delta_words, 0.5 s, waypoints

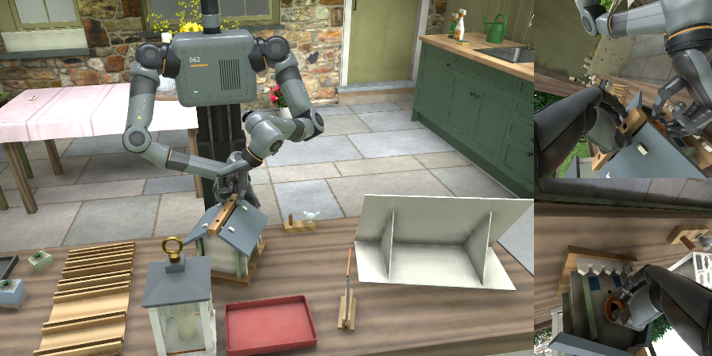R -115 710 1069, -27 2 -96, 68 71 -18, 19, tips 17 29 124, 25 65 124, 6 65 125, -13 40 67. L -126 623 1033, -11 94 -34, 96 1 -28, 24, tips 14 -28 123, 26 -72 124, 6 -65 124, -13 -40 64. Base. Camera 1640, -2 47 88, 100 3 0

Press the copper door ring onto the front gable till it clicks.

R down 3 near 6 tipaway 0 open 1t500500500i500500500m500500500r500500500 L right 2 down 17 near 2 tipaway 1 tipright 1 close 15t503495499i500505500m500501500r500500500 B500500500
